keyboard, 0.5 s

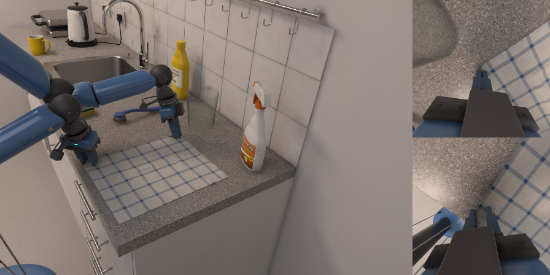R -324 614 801, 5 95 29, 99 0 -17, 24. L -65 614 983, 26 97 -4, -16 0 -99, 2. Camera 631, 4 53 84, 100 -7 0

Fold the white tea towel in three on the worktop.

R> d3 x19 L> x2
